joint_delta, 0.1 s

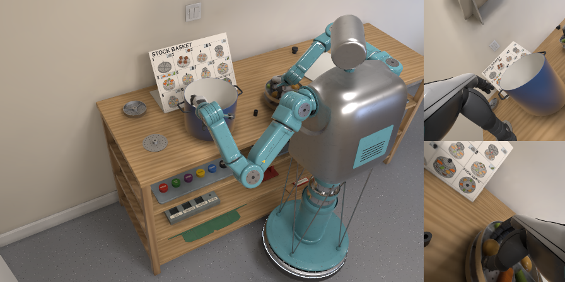R joints 103 2 -112 110 55 -91 128, 433 15 916, 4 -1 -100, 97 -24 4, 40, tips 15 18 125, 21 73 125, 4 74 125. L joints -12 44 81 122 90 -97 -18, 292 520 1092, 34 -6 -94, -92 16 -34, 96, tips 15 12 123, 21 -106 124, 4 -106 125. Torso joints 297. Base. Camera -748 1096 2128, 61 -37 -70, -50 -87 3

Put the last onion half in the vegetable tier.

R500500500500500500500498t499500500i500499500m500498500 B500500500
